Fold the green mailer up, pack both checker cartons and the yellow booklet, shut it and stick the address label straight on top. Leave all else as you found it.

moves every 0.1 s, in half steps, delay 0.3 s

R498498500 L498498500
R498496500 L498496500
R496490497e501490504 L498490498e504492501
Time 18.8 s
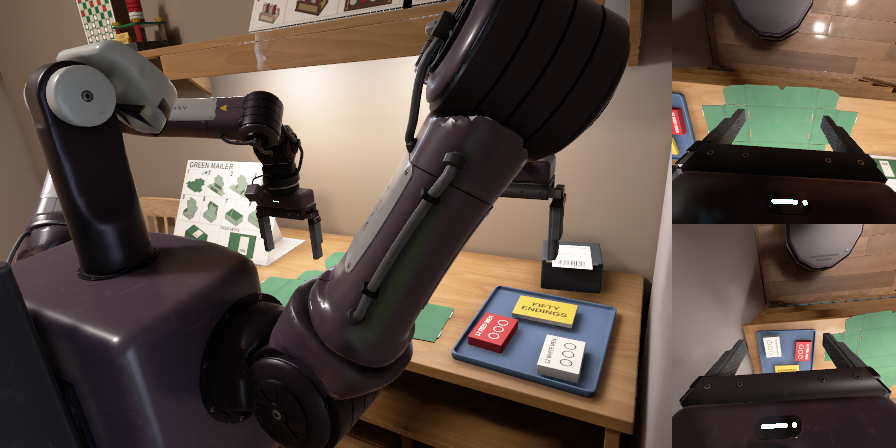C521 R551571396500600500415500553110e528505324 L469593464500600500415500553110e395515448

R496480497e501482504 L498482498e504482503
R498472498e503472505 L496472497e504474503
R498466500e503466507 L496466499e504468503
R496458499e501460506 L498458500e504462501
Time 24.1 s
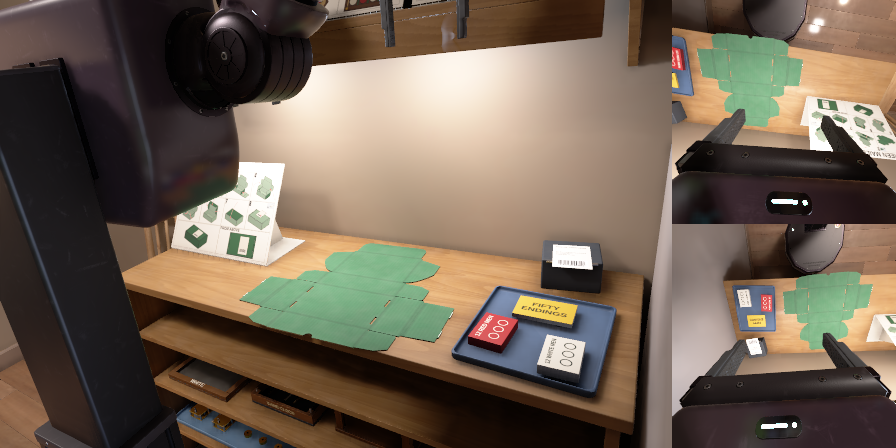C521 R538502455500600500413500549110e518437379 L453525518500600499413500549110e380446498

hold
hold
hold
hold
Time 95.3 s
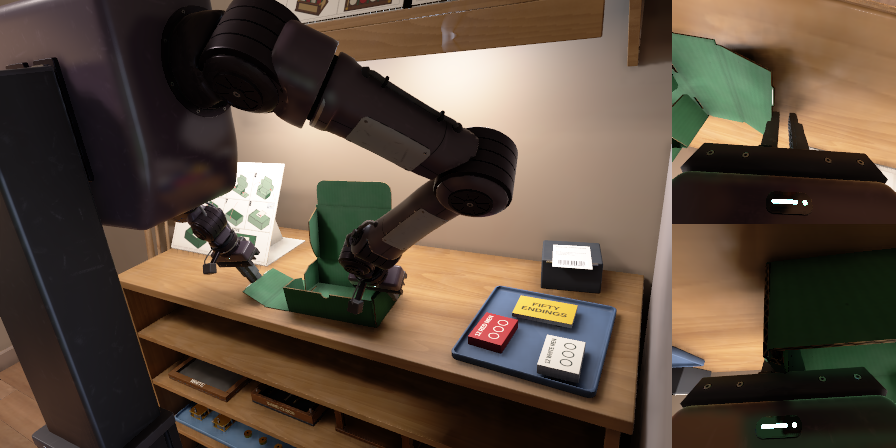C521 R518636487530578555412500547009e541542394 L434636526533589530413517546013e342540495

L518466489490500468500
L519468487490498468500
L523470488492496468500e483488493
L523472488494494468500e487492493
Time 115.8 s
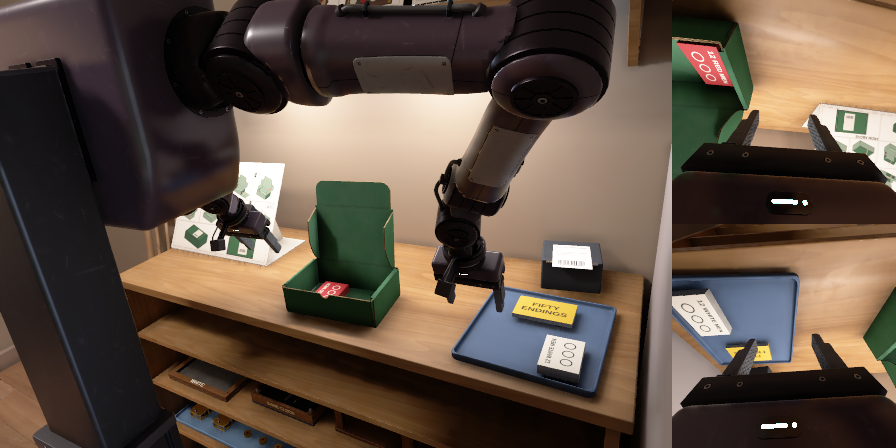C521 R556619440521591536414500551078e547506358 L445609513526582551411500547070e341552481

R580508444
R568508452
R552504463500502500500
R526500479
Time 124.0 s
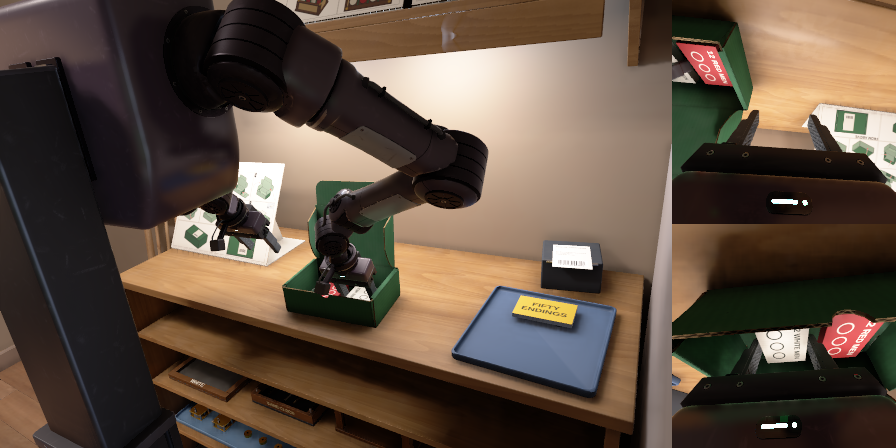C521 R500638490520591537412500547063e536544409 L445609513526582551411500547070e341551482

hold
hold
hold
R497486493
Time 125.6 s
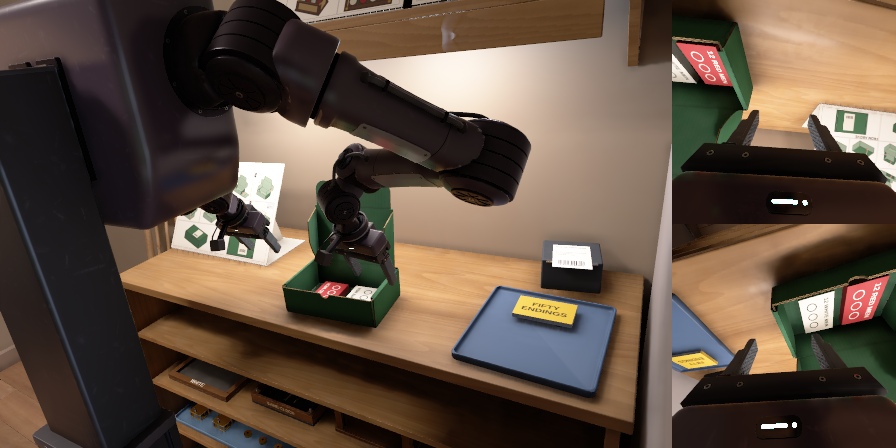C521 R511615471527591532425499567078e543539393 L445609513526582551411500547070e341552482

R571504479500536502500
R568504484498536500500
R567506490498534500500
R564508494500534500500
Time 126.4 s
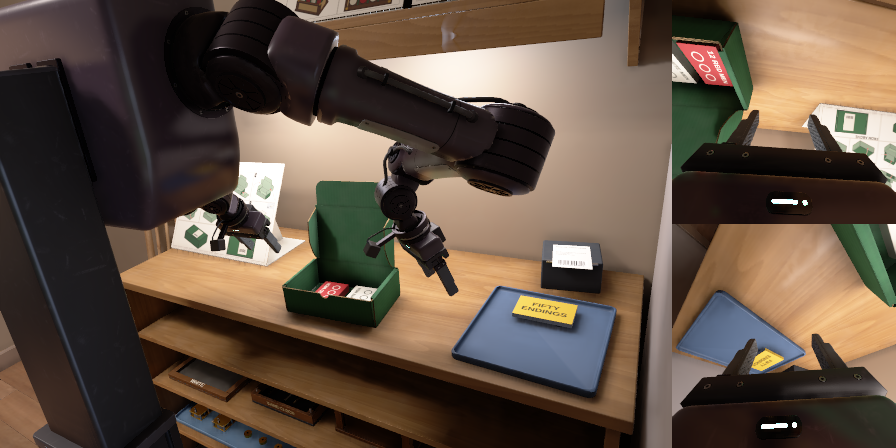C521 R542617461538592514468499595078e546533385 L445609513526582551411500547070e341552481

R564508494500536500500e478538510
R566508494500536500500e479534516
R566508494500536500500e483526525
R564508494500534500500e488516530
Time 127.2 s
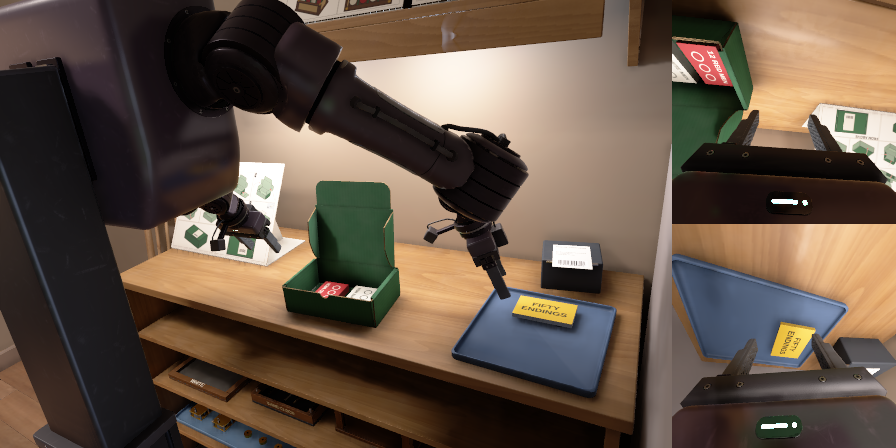C521 R574621459537592491526500597078e541543391 L445609513526582551411500547070e341552482

R548504495500526500500e491504537
R531500496500516498500e493500525
R513498498500506498500
hold
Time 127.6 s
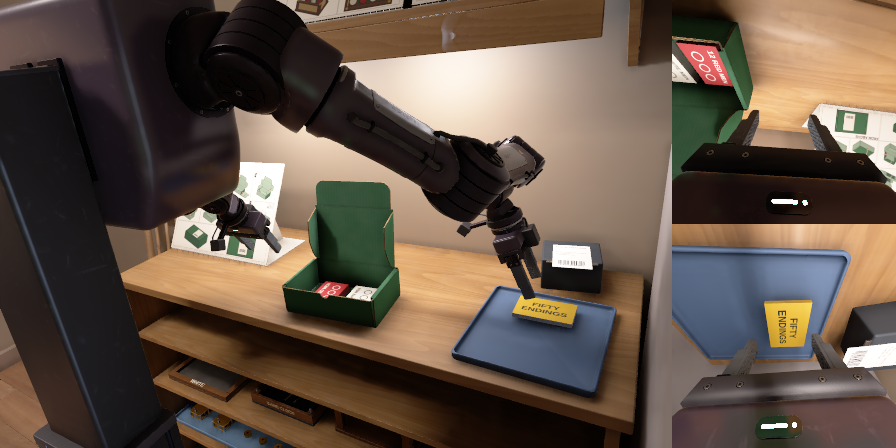C521 R588623459532593481550500586078e538545400 L445609513526582551411499547070e341552482

hold
hold
hold
hold
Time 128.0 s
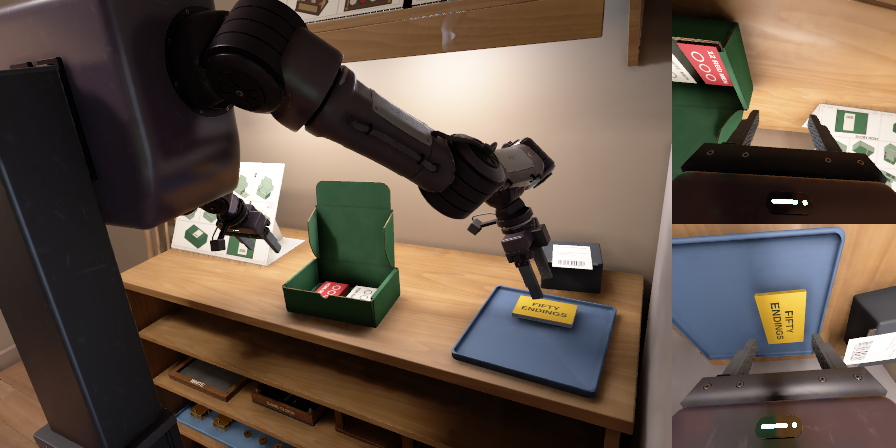C521 R591624458531593479555500584078e537545403 L445609513526582551411500547070e341551482

R496496499
hold
hold
hold
R498498500500500500511
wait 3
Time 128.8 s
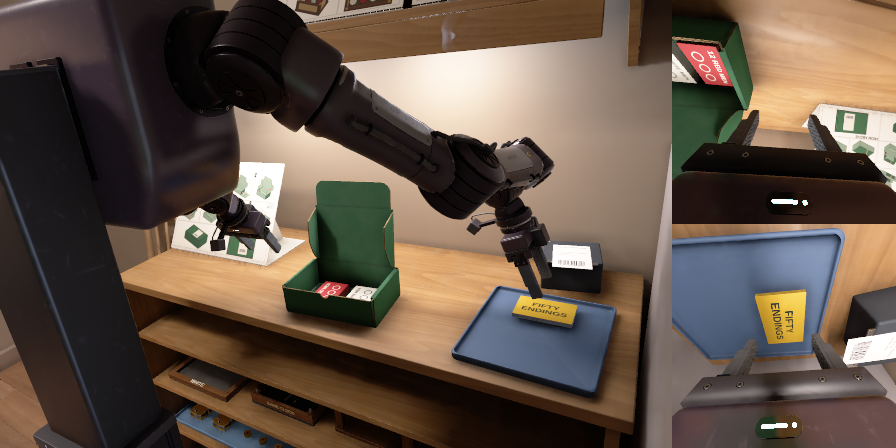C521 R591623458531593480554500584078e537545403 L445609513526582551411500547070e341551482

hold
hold
R498510498
R501532494e489514502
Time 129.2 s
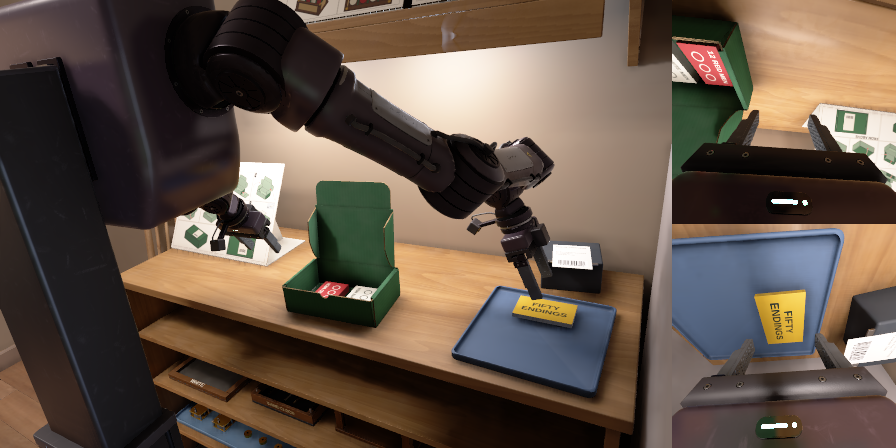C521 R591623459531593479554500584089e537545403 L445609513526582551411500547070e341551482

R503546493500502500500
R503546494
R501538496
R498534498
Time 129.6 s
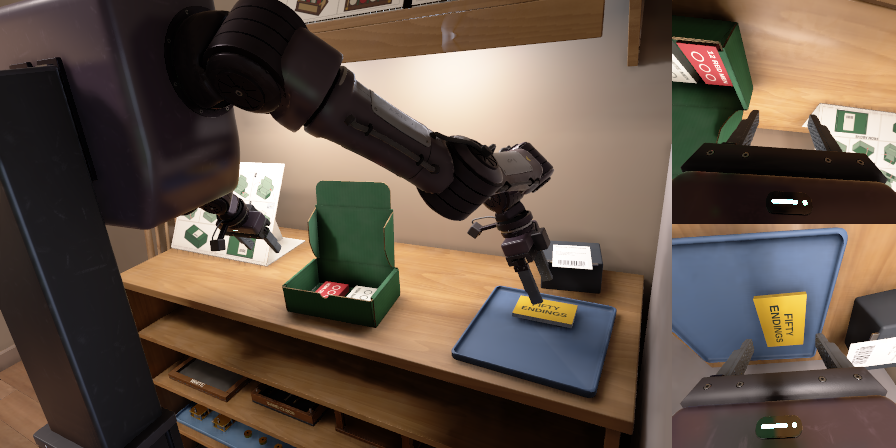C521 R591627458531593479555500584089e536546403 L445609513526582551411500547070e341552482

R498522500
R498508500
hold
hold
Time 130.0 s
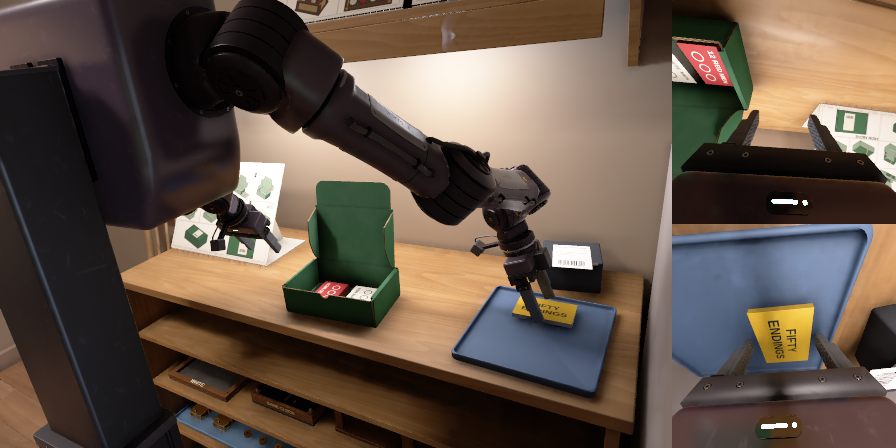C521 R592637457531593479555501583089e535548405 L445609513526582551411500547070e341552482

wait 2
R496496497500500500460
R496496497500500500460
R498498498500500498460
hold
R498498500500500500460
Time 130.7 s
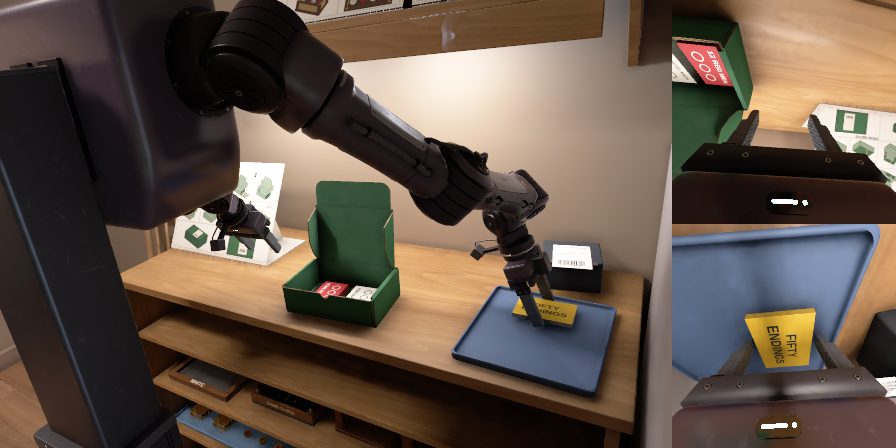C521 R592638458531593479555500583089e535548405 L445609513526582551411500547070e341552482

R496496499500500500490
R496494499500500500490
R497476495500500500490
R495454493
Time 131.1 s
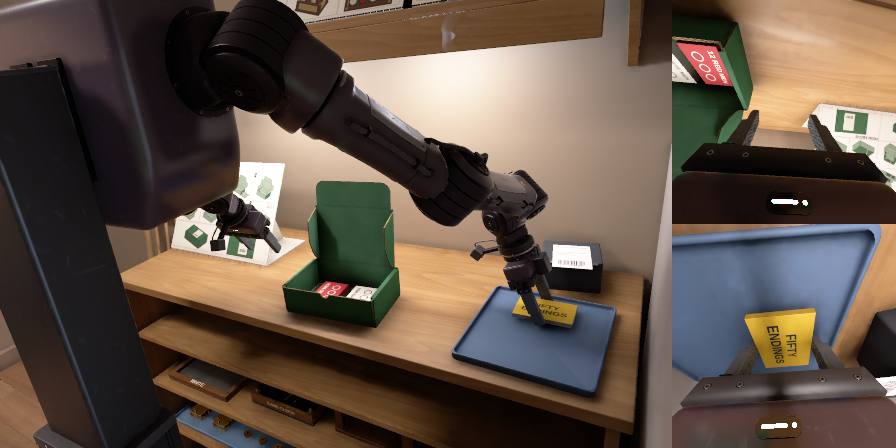C521 R592638457531593479555500583074e534548405 L445609513526582551411500547070e341552482

R494440491
R491434492e492512486
R493438493e485518493
R493448493e486516501
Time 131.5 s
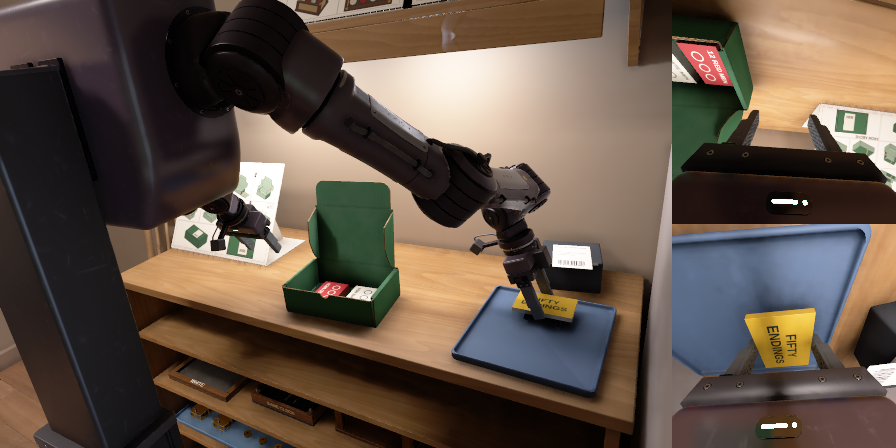C521 R592633457532593479555500583074e535548402 L445609513526582551411500547070e341552482

R497470495e491508504
hold
R498496500
hold
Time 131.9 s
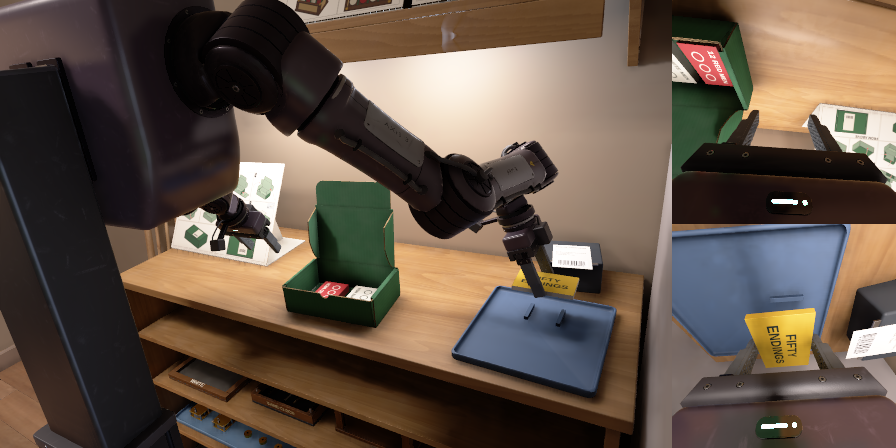C521 R591620456531593480555500584074e533551399 L445609513526582551411499547070e341552482

B499500500
B491496500
B478491500
R496496491 B464485500
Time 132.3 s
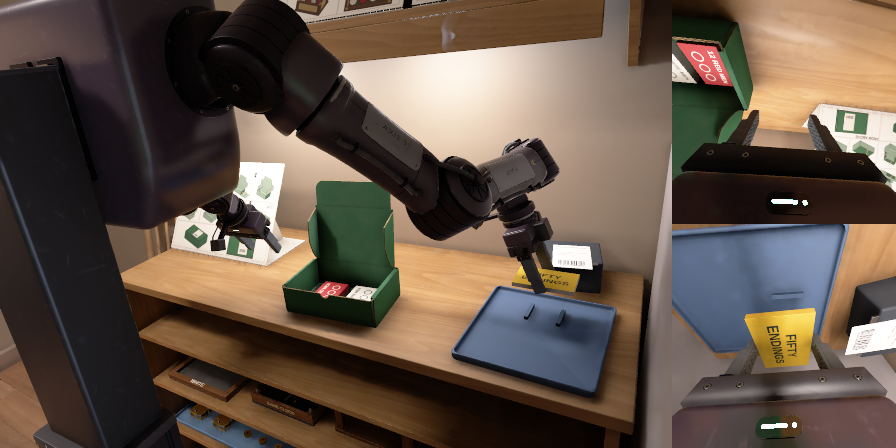C521 R591619455531593479555500583074e532551400 L445609513526582551411500547070e341551482

B456482500
B454481500
B458483500
L503504507 B469487500
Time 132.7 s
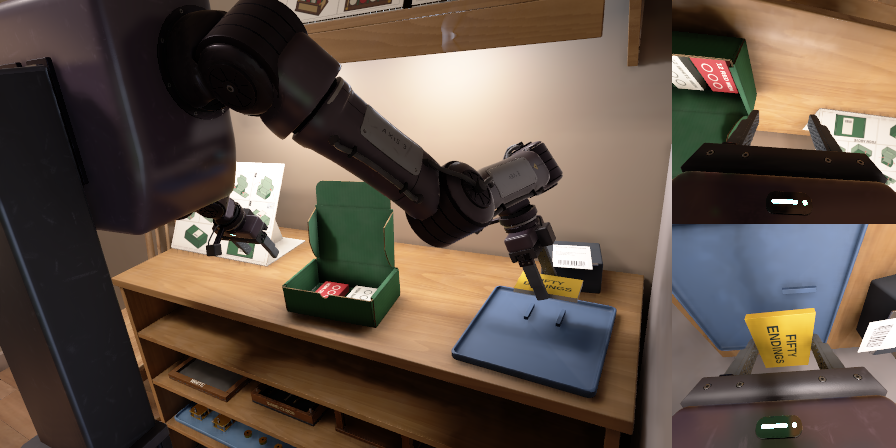C521 R590620447531592478555501583074e531552390 L444610505526582550412500547070e339551473

B484493500
L498506512498500500500
L498504510
hold
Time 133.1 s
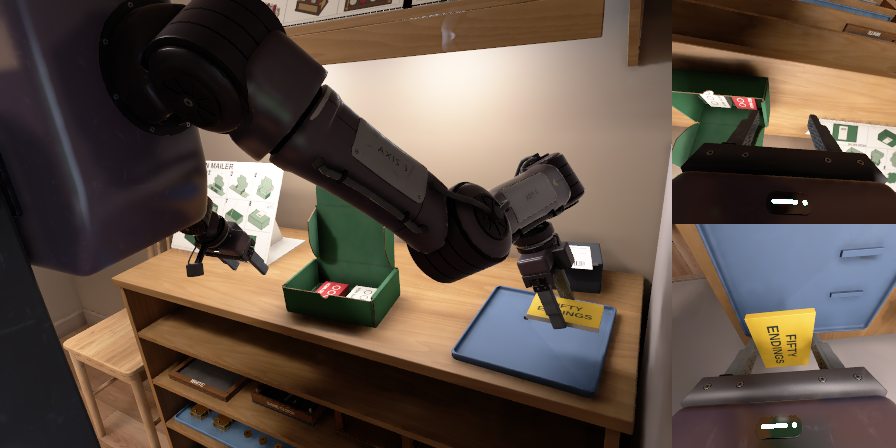C521 R587619425531593480555500583074e529551371 L441608482526582552411499547070e337552453

hold
hold
hold
hold
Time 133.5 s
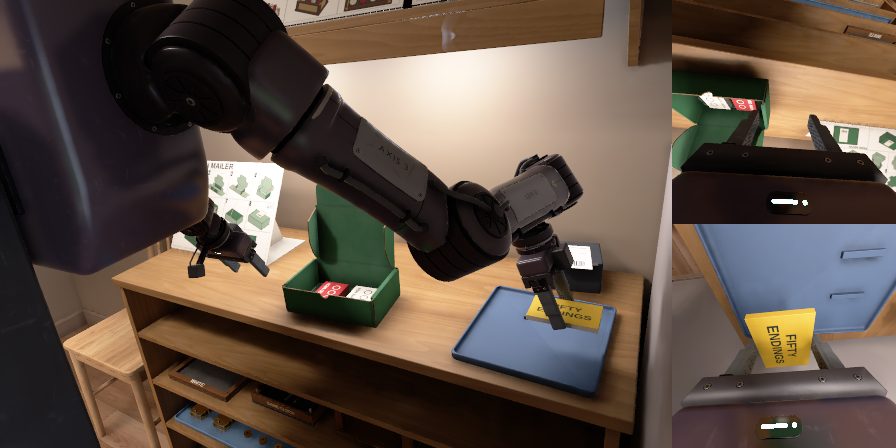C521 R587620427531593479555501583074e529551370 L442610485526582550411500546070e337552451

hold
hold
R494496501500498500500
R480496506500490500500
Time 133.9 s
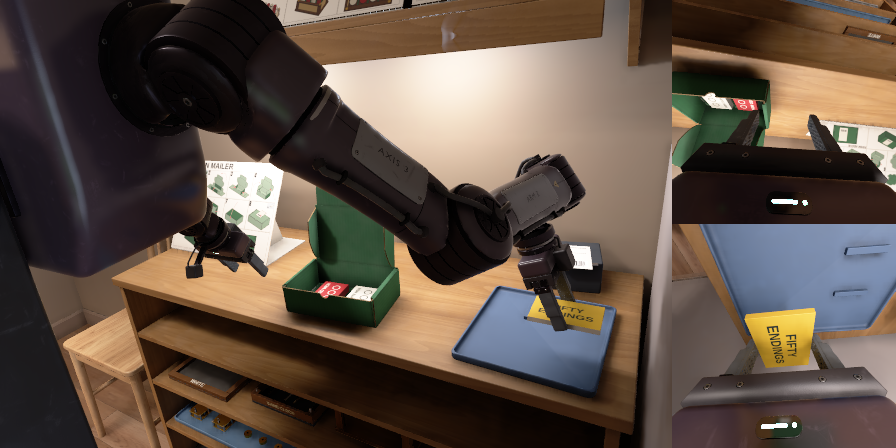C521 R587619425531593479555500583074e529551370 L441609483527582551412500547070e337552452

R463496515500480500500e479522494
R446496526500472500500e467532490
R439496533500466500500e465532489
R436496535500464500500e467528490
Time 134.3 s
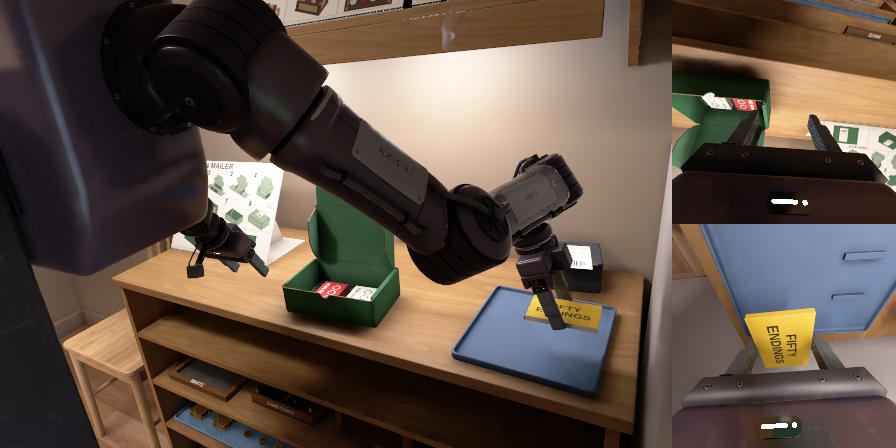C521 R586619426532593480552500585074e528552369 L442609483526582551411500547070e337552452

R434496534500466500500e469526492
R437496533500464500500
R437496533500464500500
R436496535500464500500
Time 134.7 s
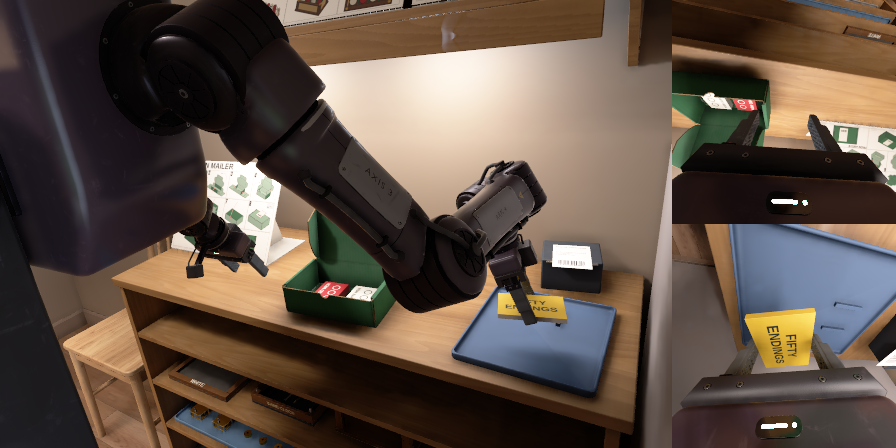C521 R573619433536593489530500595074e520559366 L441609483526582551411500547070e337552452

R434498534500464500500
R436496535500464500500
R436496535500464500500
R436496535502464500500
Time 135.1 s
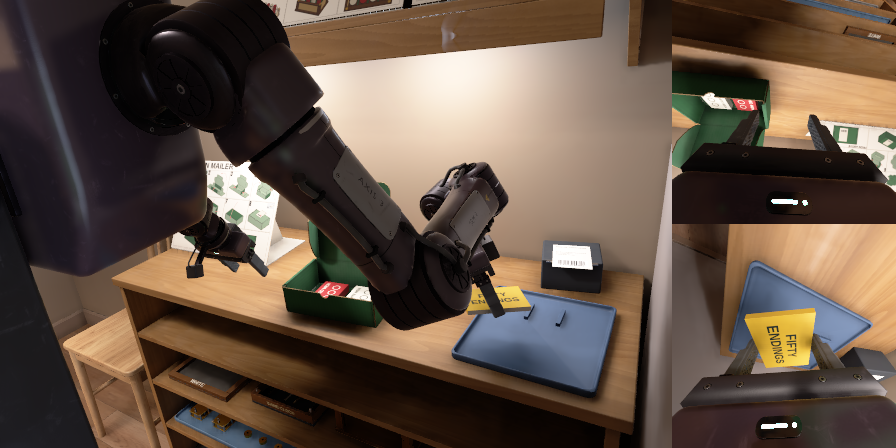C521 R559618441538593499502500600074e517562365 L441609483527582551411500547070e337552451

R439496533502464502500
R439496533500464502500e510492512
R436496535500464500500e512490514
R434498534500466500500e507494516
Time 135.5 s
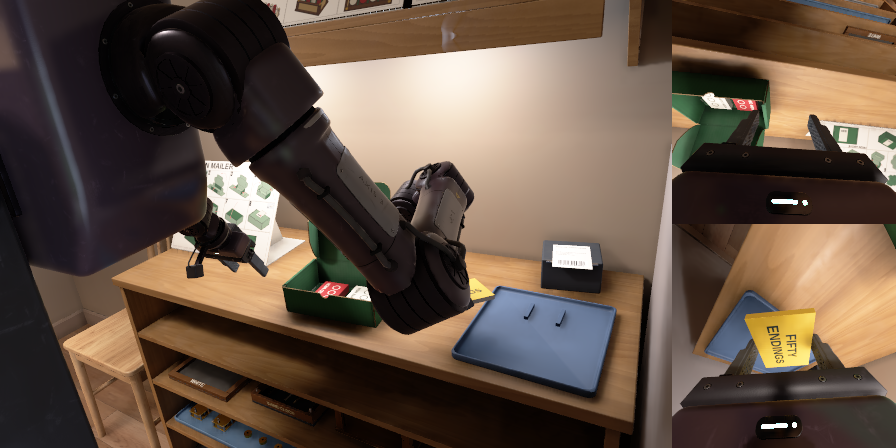C521 R545618450537593509474500597074e517562364 L441609483527582551411500547070e337552451

R432496536502466500500
R426496537500466500500
R421496540500468500500
R415498543500470500500
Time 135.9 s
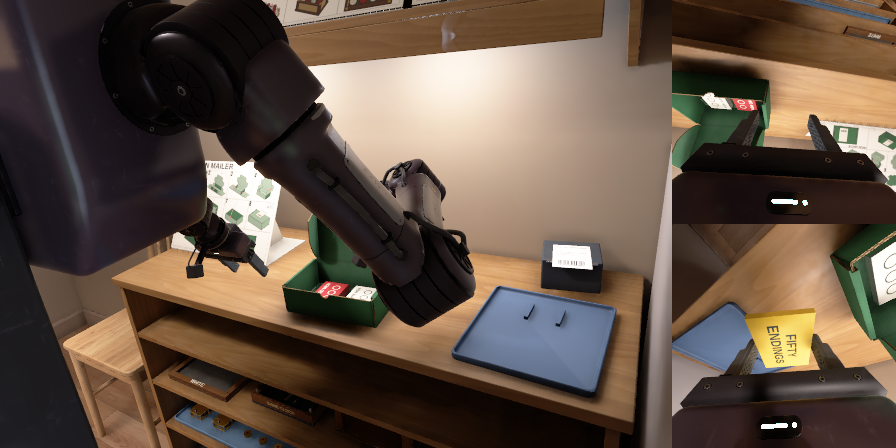C521 R531618458532593519449500586074e518561366 L441609483527582551411500547070e337552452

R410498546502470502500
R410498546502470502500e487496546
R412498545500470500500e486492552
R420500548500474500500e484492554
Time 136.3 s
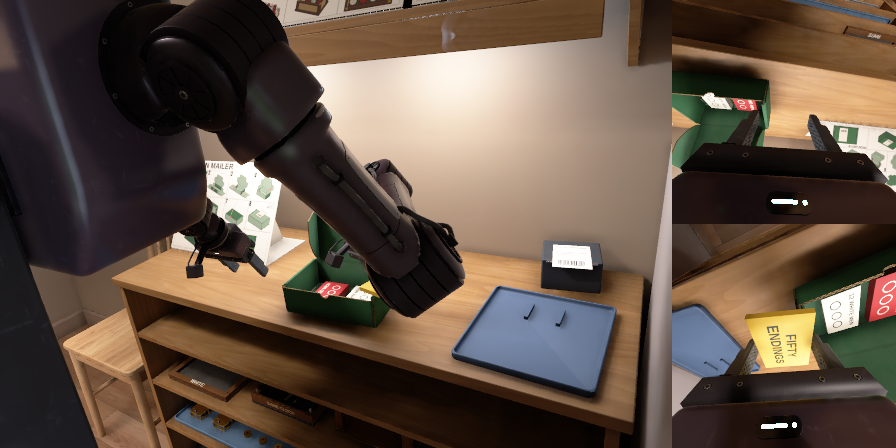C521 R514617467527593526429501571074e516561373 L441609483527582551411500547070e337552452

R433502551502478500500
R461506556502484500500
R487512559500492500500
R503514558
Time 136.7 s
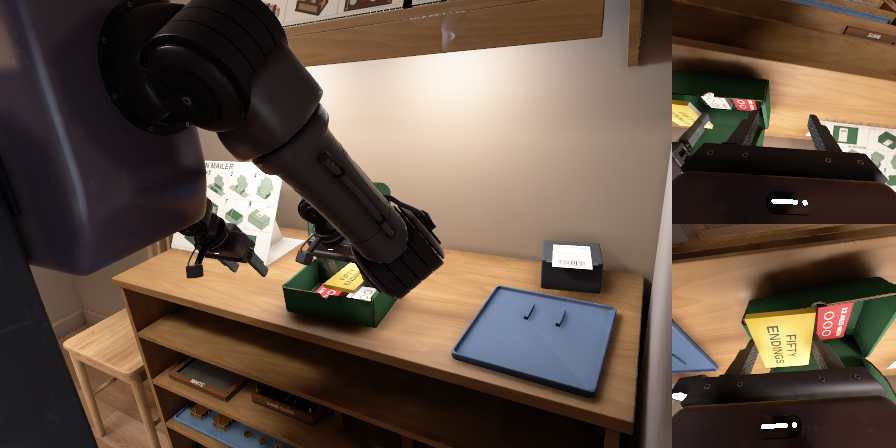C521 R495618478520593531416500553074e512560383 L441609483527582551411500547070e337552452

R511510549
R509504526
R505500505
hold
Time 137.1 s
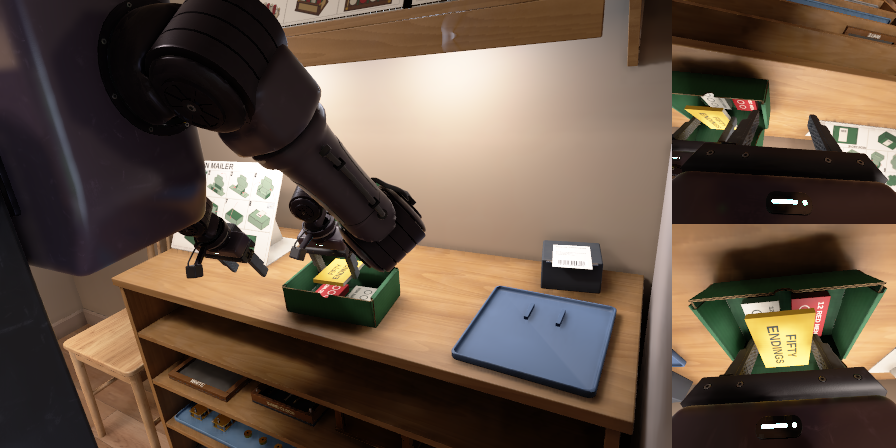C521 R490621492518593532412501547074e509556395 L441609483527582551411500547070e337552452

hold
hold
hold
hold
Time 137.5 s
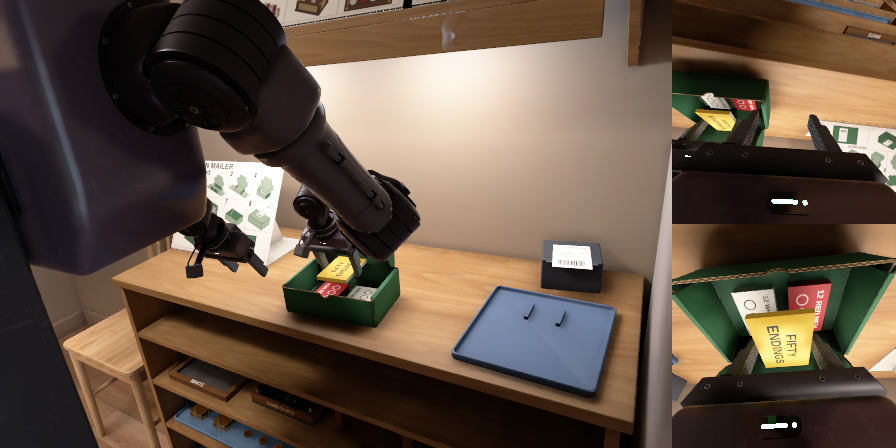C521 R491621495518593533412500547074e509555398 L441609483527582551411500547070e337552452

R501500496
hold
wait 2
R501520496
R500540498
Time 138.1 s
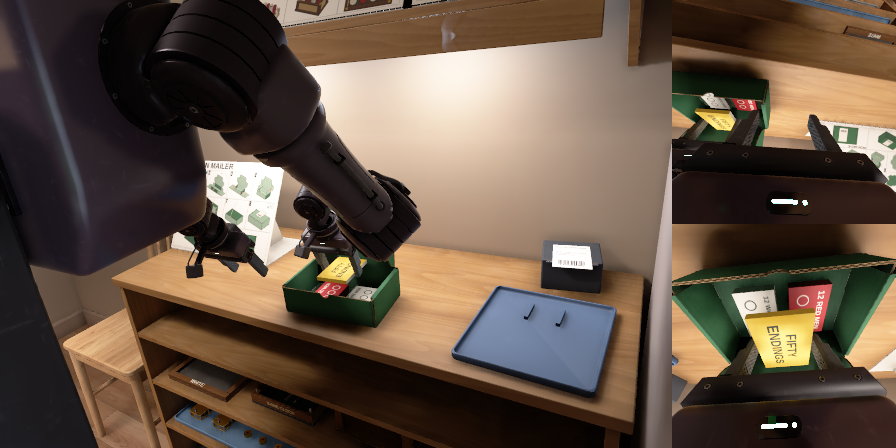C521 R491622495518593533412500547074e509555397 L441609483527582551411500547070e337552452

R500548498
R500544498
R500534498
R500522498
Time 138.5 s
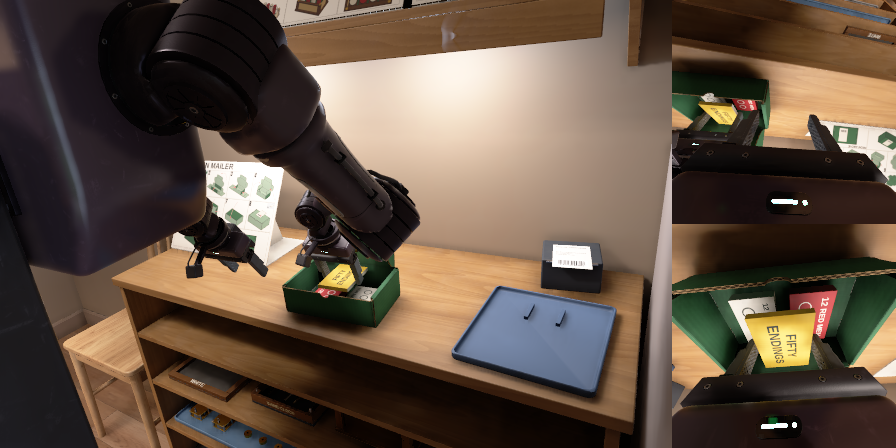C521 R491628495518593533412500547074e509555398 L441609483527582551411500547070e337552452

R498510498
hold
hold
Re502492509
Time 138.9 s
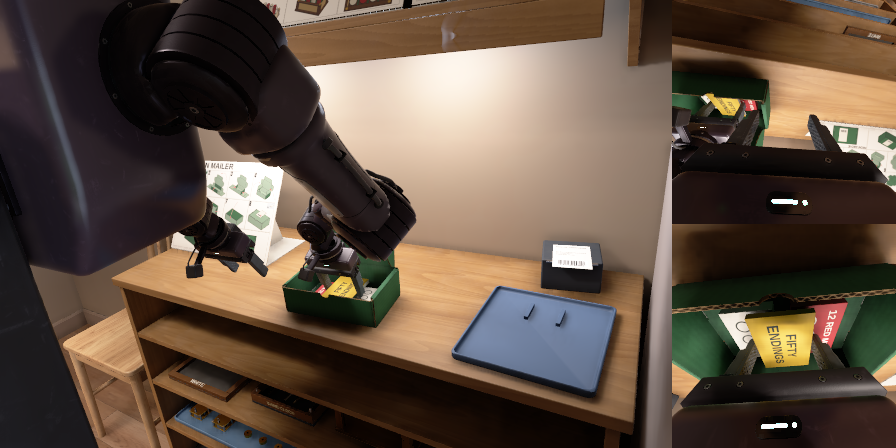C521 R491635495518593533412500547074e507555398 L441609483527582551411500547070e337552452

Re511480518
Re515470527
Re516464532
Re514460533
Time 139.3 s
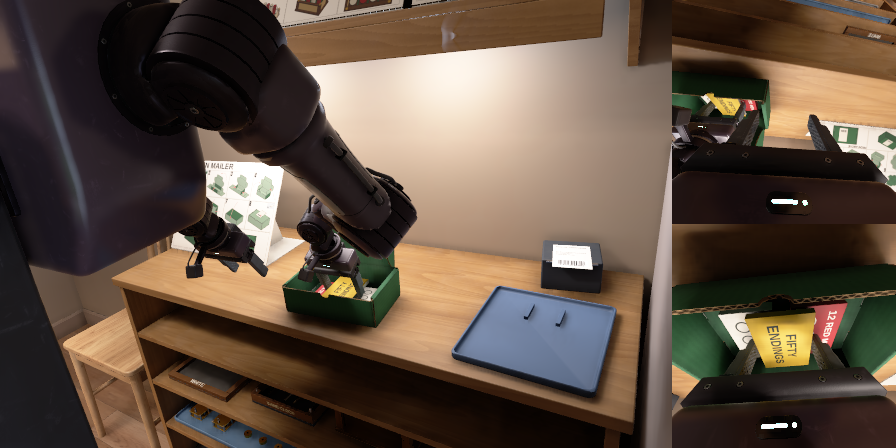C521 R491635495518593533412500547074e508555399 L441609483527582551411500547070e337552452

Re510460532
Re506460532
Re502460533
Re500458533
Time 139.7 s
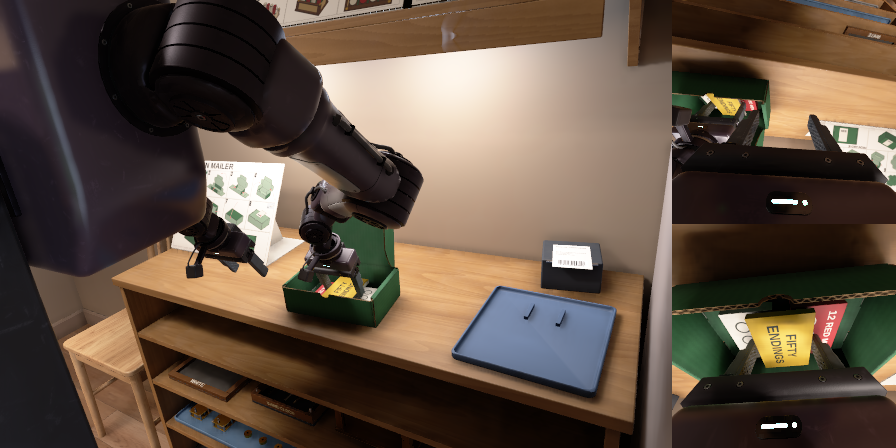C521 R491635495518593533412500547074e512547405 L441609483527582551411500547070e337552451

Re496460532
Re494460531
Re490460531
Re486462530
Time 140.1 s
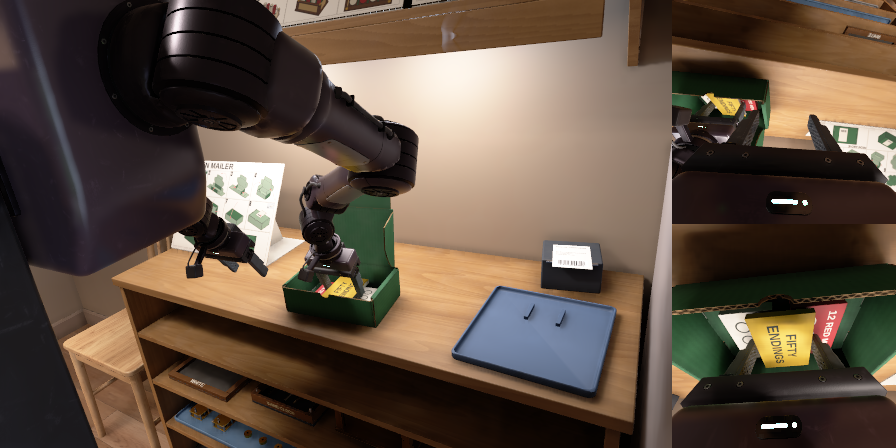C521 R491635495518593533412500547074e513538411 L441609483527582551411500547070e337552452

R501502496
hold
hold
hold
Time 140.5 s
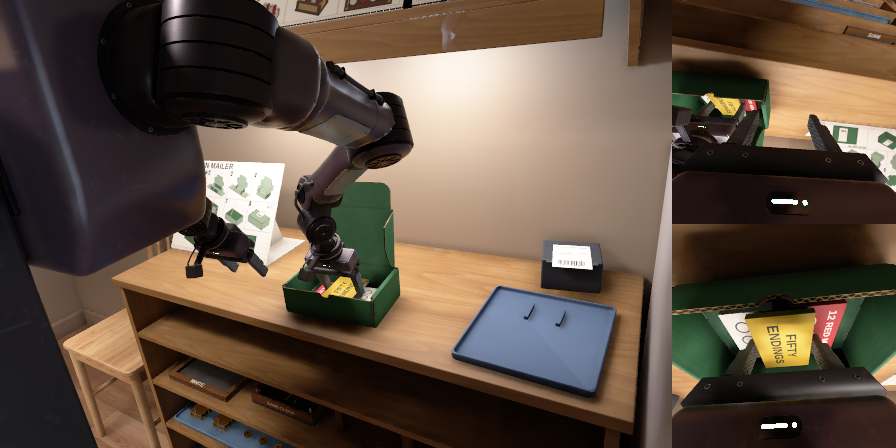C521 R491635495518593533412500547074e512529418 L441609483527582551411500547070e337552451

Le503510486
Le502522468
Le504530456
Le507530452
Le511530453
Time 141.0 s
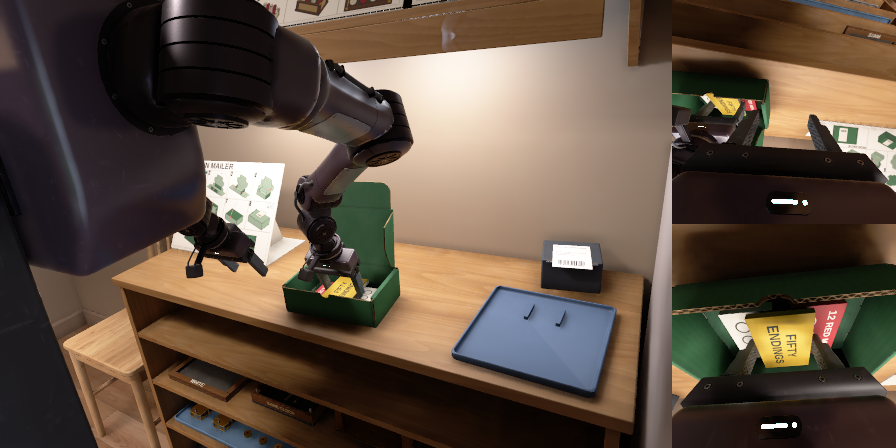C521 R491635495518593533412500547074e512528418 L441609483527582551412500547070e337552450

Le515530452
Le519530451
Le522528449
Le526528446
